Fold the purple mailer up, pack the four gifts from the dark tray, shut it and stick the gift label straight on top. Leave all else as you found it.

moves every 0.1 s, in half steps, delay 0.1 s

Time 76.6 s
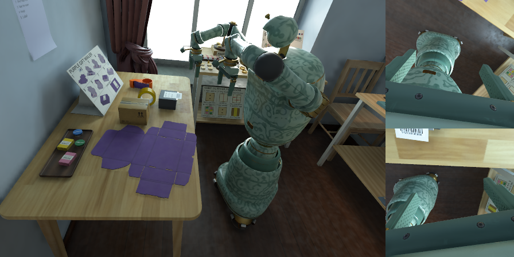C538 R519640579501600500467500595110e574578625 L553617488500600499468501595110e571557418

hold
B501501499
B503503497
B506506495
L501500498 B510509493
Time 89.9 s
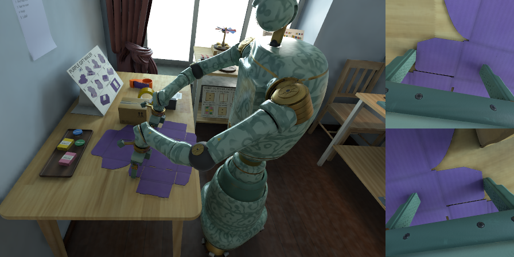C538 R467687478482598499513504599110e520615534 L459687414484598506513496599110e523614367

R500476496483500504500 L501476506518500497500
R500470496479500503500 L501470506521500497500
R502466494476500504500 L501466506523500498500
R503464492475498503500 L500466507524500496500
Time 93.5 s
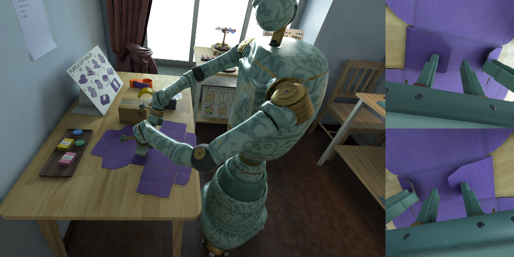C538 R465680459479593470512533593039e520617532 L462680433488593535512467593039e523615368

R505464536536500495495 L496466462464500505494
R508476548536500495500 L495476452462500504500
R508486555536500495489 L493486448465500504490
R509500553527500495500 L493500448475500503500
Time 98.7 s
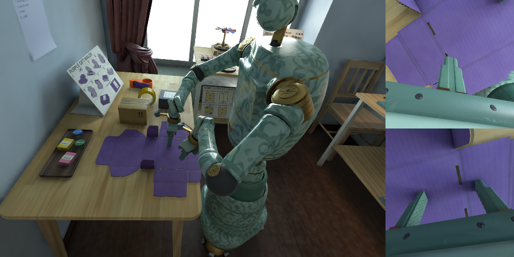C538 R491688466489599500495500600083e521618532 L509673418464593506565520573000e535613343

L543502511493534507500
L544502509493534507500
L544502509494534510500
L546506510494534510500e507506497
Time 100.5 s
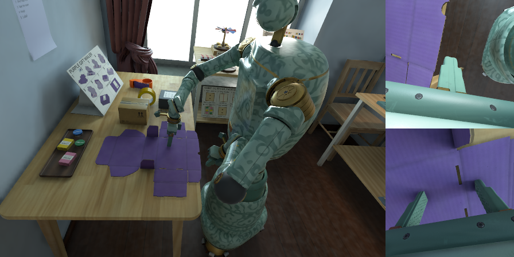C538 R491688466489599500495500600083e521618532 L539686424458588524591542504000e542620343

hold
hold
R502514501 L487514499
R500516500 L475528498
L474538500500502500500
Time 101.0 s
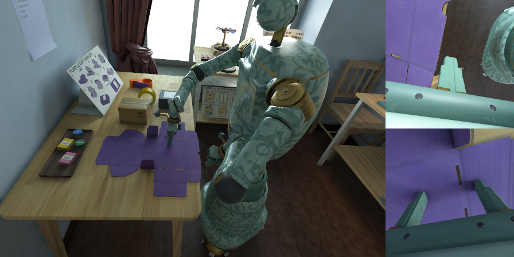C538 R491688466489599500495500600083e521618532 L537688423458588524591542505000e541620344

L478536501
L486510500
L493482500
L494472498e490486496
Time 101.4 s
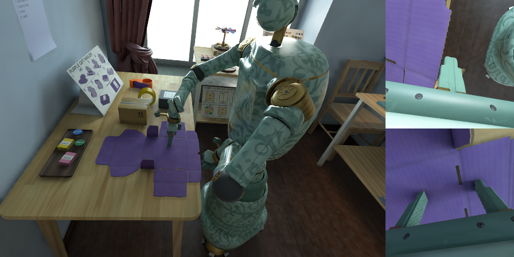C538 R491688466489599500495500600083e521618532 L533692423458588524590542504000e540619344

L494470498
L488466500499500497500
L484464499
L476460501500500496500
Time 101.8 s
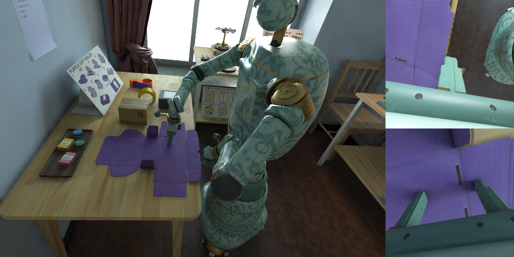C538 R491688466489599500495500600083e521618532 L532686423460589524591540503000e538615343

L468460501500500493500
L458462502495496492500
L448466503489494491500e456462522
L441478503484494485500e447456531
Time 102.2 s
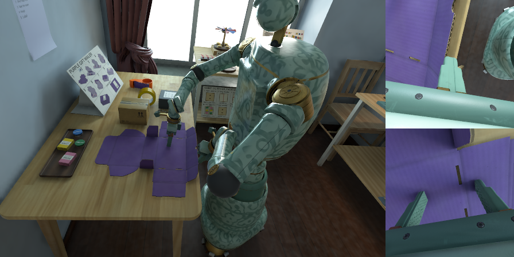C538 R490688465489599500496500600083e521618532 L527678422465592520594535504000e531608343

L439488499481494478500
L442500499482494477500
L443508500484496480500
L448518500486496489500
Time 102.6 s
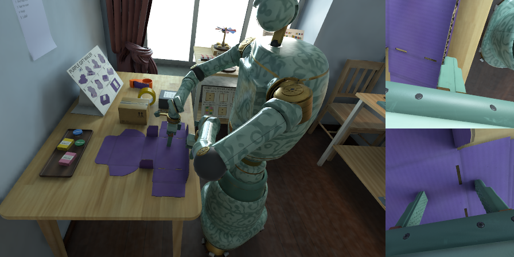C538 R490688465489599500496500600083e521618532 L515676422480598507598520504000e522600351

L455526500486498496500
L465530499
L474528500497500501500
L486524500
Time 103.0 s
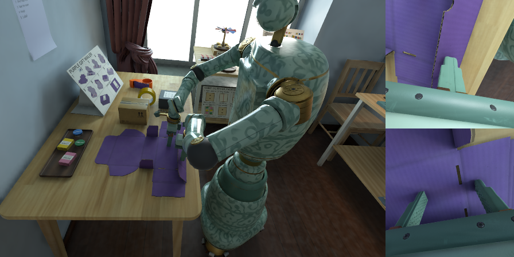C538 R490688465489599500496500600083e521618532 L507680422483599499598517504000e520600355

L488522500
L491522499
L496516500
L514494500500500496500
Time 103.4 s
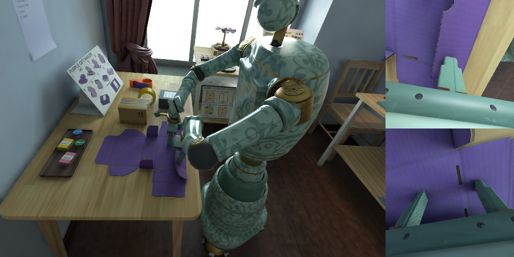C538 R490688465489599500496500600083e521618532 L506681422483598499598518504000e520601356

L535470501501500491500
L556468498500500488500
R503516502 L567478495500500486500
L574502483501500484500
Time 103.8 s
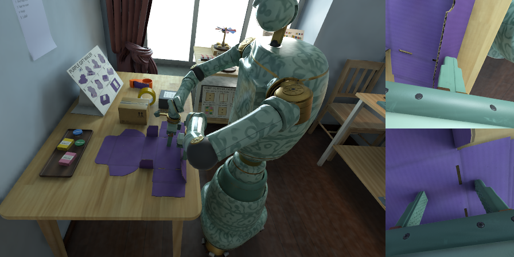C538 R490688465489599500496500600083e521618532 L515676422488599499599512504000e520598354

L576522470500500486500
L564532448500500488500
L545530432499500490500
L525518452500500493500
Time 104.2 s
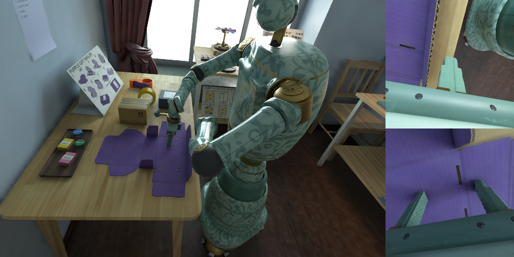C538 R490688465489599500496500600083e521618532 L529680413498600500600502504000e527601344

L508506484
hold
hold
L480500480500486500500
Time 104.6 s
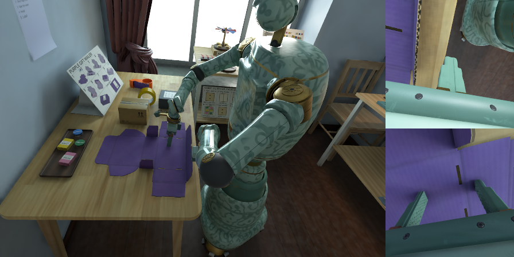C538 R490688465489599500496500600083e521618532 L531682409500600500600500504000e529601342

L458500462500470500500
L448500462500464500500
L446500473500464500500
L440500490500462500500
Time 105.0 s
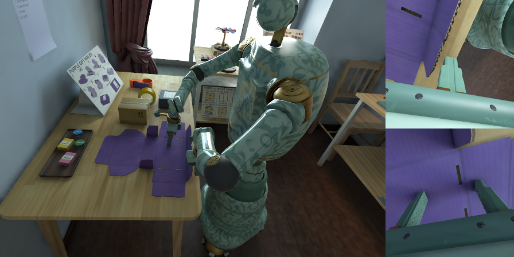C538 R490688465489599500496500600083e521618532 L523682403500600500597500525000e532598337

L434500503500462500500
L433500519500462500500
L439500533500462500500
L452500543500462500500
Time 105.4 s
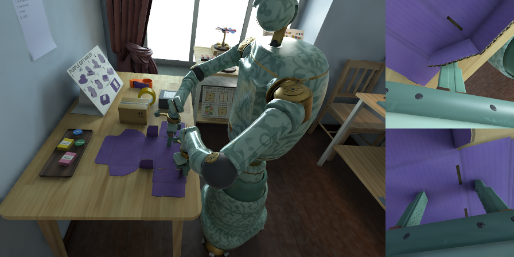C538 R490688465489599500496500600083e521618532 L510682404500600500586500551000e527598342

L465500551500462500500
L480498561500462500500e469504553
L498500563500462500500e472504551
L512500555500462500500
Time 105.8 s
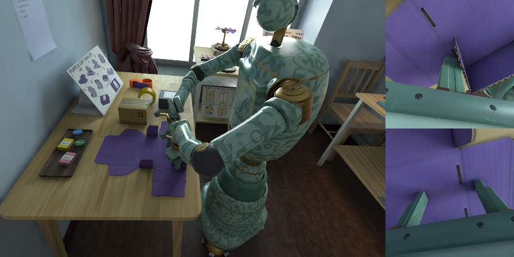C538 R490688465489599500496500600083e521618532 L504682416500600499568500574000e520599353

L520500543500462500500
L523500531501462498500
L521500523503462499500
L516500515502462501500
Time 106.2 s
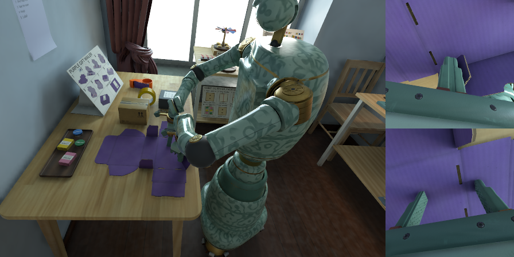C538 R490688465489599500496500600083e521618532 L508682424500600500544500590000e519601358

L508500510500462500500
L480496509501464498500
L453492511501466498511
L446490499500472496500
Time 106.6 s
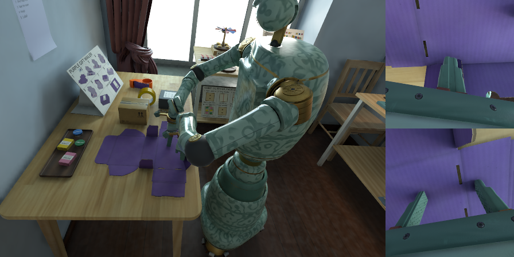C538 R490688465489599500496500600083e521618532 L506681426500600500518500598000e518601361

R503514502499498497495 L450488485498480492500
R498496503500502488500 L453486477498486492500
R490474508500504481462 L456486477499488490527
R474450522500502474500 L459488472500490488500
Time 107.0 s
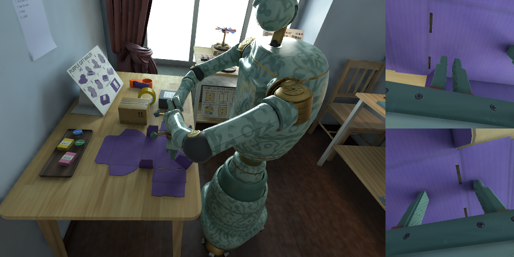C538 R490687466495600500497499600064e519616531 L496679423506600500503500600025e517598361

R467442534500500469487 L460490465500494488500
R464452527500500469500 L462494462499496487500
R465468514501500472500 L458496462500496486500
R479484503499500483500 L437498472499498483500
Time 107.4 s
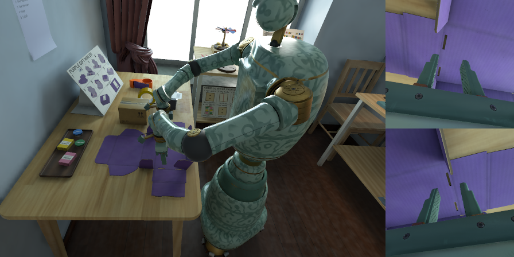C538 R483677471516599501497500600036e514609529 L487677416516599500498500600038e516597361

R493492500 L421500483498500480489
L427502496499500487500
L442504501
L467502500
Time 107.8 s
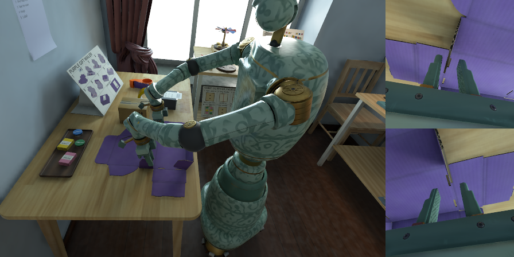C538 R481675472521598500498500600036e513608528 L472677413527596501497500600027e513599376

R501500498
hold
L502500501499500502473
L500500500
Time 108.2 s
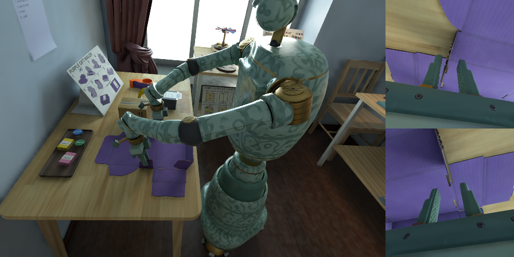C538 R481675471521598500498500600036e513608528 L469677413526596500497500600027e513599378

hold
hold
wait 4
L504500500
hold
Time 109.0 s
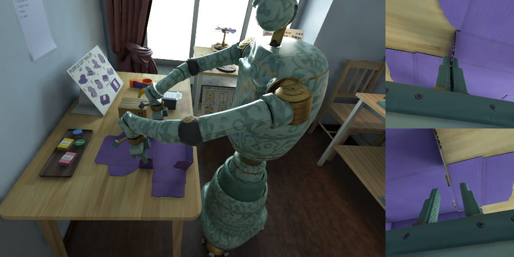C538 R481675472520598500498500600036e513608528 L469677413526597500497501600002e512599378

hold
hold
L504496500499500516500
L512492500500500531500
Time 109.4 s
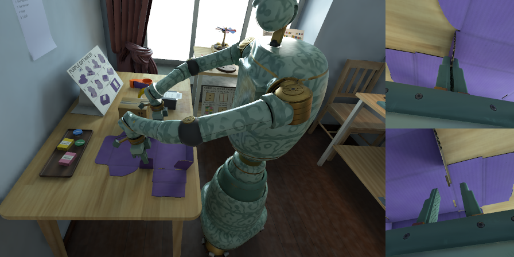C538 R481675472520598500498500600036e513608528 L469677413526597500497501600002e513599377

L517490499503500537500
L519492500503500537500
L519494503500502538500
L519494503500502538500
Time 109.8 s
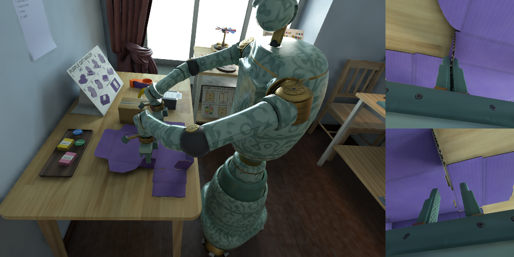C538 R481675471521598500498500600036e513608528 L473675413498600499497500600003e516595359

L518496502500500538500e514492464
L519496500500500538500
L521498501500502538500
L521500501500502538500
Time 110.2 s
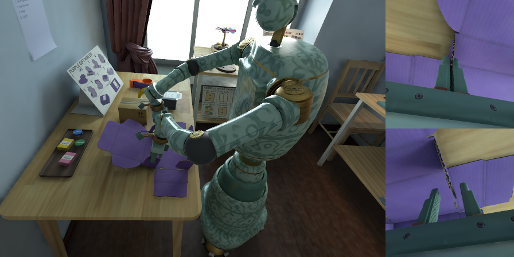C538 R481675471521598500498500600036e513608528 L476674413471596499497500600003e520595352

L519502500499500539500
L516502501498500537500
L511502502498500522500
hold
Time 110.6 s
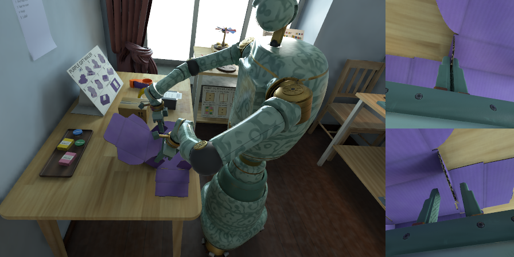C538 R481675471521598500498500600036e513608528 L480674413447585499497500600003e523600349

L500504500499500502500
hold
hold
R500500500500500500465
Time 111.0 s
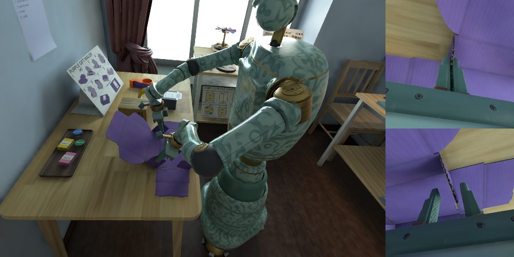C538 R481675471520598500498500600036e513608528 L480674414446584498497500600002e523600349

hold
hold
hold
R502498501500500500500
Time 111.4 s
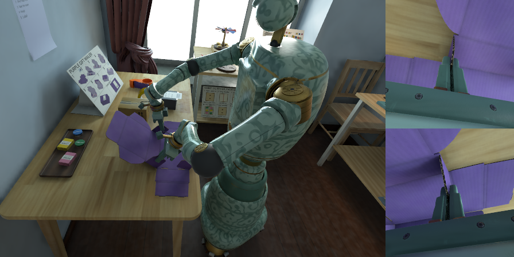C538 R481675472521598501497500600003e513608528 L480674414446584498497500600002e523600349

hold
R500500500 L499504497
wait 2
R500502500
R500506500
hold
R502508501501500503500 L499504497500500500537
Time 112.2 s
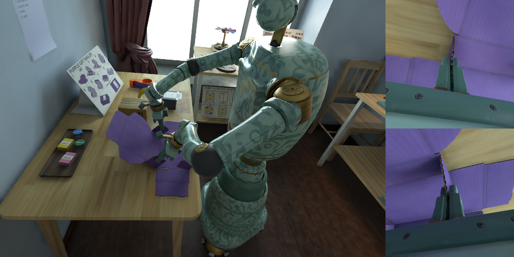C538 R481675472521598501497500600003e513608528 L480674414446584499497500600002e523600349

R506508502500500514500
R513510501500502531500 L504502498499500502500
R518512502498502537500 L531500500497500508500e507510497
R522512502498500537500 L561500501499498513500e516524494
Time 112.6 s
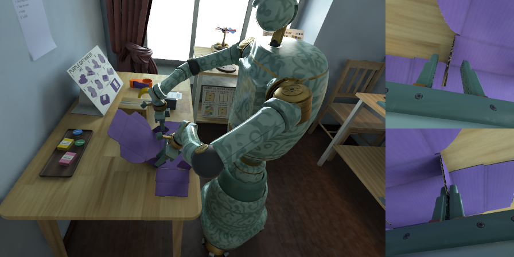C538 R482676472505600501497499600003e516610534 L481675413445583499498500600039e524601349

R522514502499500535500 L575500500499498516500e524536492
R521514501500500533500 L575506500499500516500e528542494
R521516501500500533500 L561524501500500514500e528546501
R521518501500500533500 L544542502501500510500e523544508
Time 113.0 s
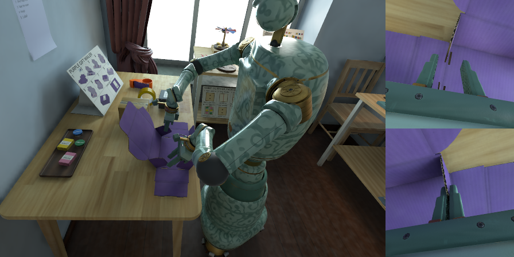C538 R486677472477597500498500600003e522614540 L497676414436577498498500600039e530610347

R519520500500500533500 L512536500e510524511
R518520502499500532500 L484520499499500502500e496502510
R516520501499498532500 L469510500
R515520502500500531500 L469506500
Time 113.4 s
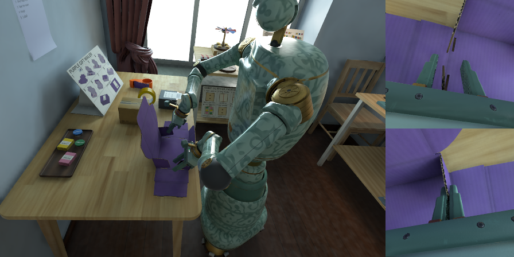C538 R489679472451587499498500600003e528619543 L498682414433574498497500600039e530612349

R513518501499500523500 L472508499
R512514500499500516500 L479510499
R507512500501500510500 L487510499
R507508500500500504500 L496512500500500500500
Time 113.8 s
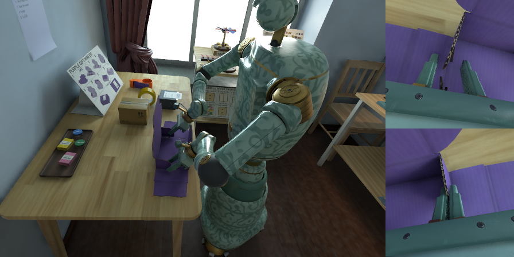C538 R490681472436577498497500600003e532624543 L492683414434575498497500600039e529611350

L503514499500500493500
R504506500 L510516499501500484500
L508518498501500484500e491490504
L507518500500500486500
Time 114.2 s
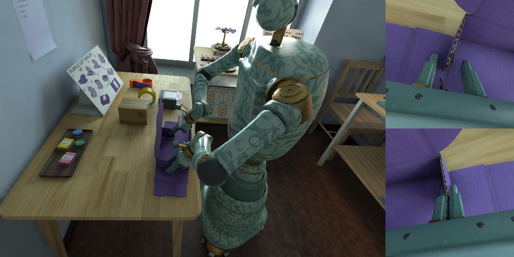C538 R491681472434575498497500600003e533624543 L493685414440580498497500600039e527609350

R504506500499500497500 L506514499
L504510500501500498500
L503508499500500500461
hold
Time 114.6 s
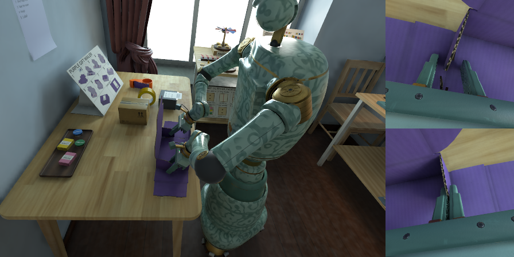C538 R491681472434575498497500600003e533624543 L493686414445584498497500600040e526608350

L504508500
hold
hold
hold
R500500500500500500500
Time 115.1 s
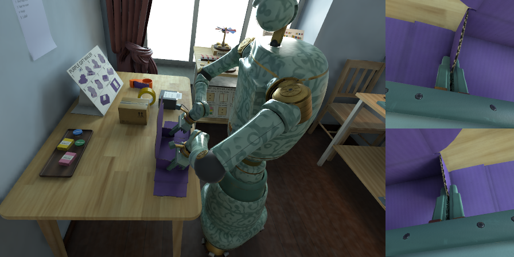C538 R491682472434575498497500600003e533624543 L493686414446584498498501600003e526608351

hold
hold
hold
R500500500500500500525
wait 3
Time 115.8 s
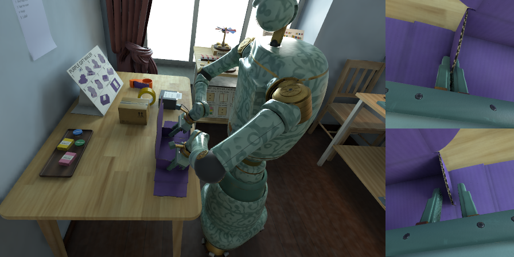C538 R491682472434575498497500600028e533624543 L493686414446584498498500600003e526608351

R512488500499500497500
R538462500
R558446499500502493500
R561448501501502484500e512504507
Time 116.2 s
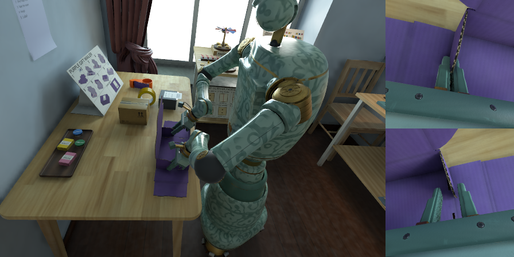C538 R498675472436577498497500600028e535625545 L493686414445584498498500600003e526608351

R554460504501502477500e504500505
R542474505502502471500
R535486505502502466473
R533488504501502465500
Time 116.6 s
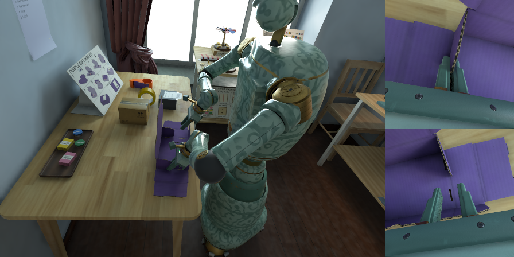C538 R507669473450587499498500600026e536625546 L493686414445584498498500600003e526608351

R534488502501502465500
R534488502501502465500
R540490504501502465500
R552494507501500465500
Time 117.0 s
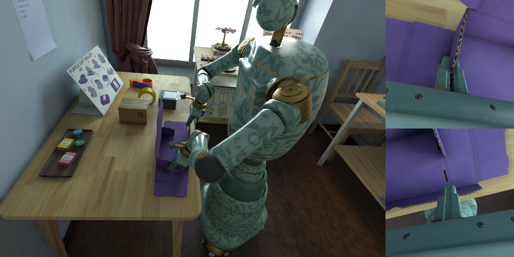C538 R515666474476597500499500600000e533622546 L493686414445584498498500600003e526608351

R563506509500500467500
R570528513500500469500
R559554516500500474500
R530578516
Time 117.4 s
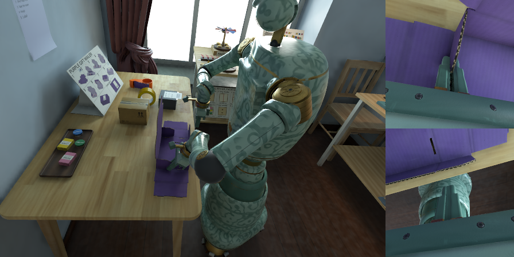C538 R527670477496600500499500600000e534622548 L493686414445584498497500600003e526608351

R502576520
R479542529
R463510533
R451500528
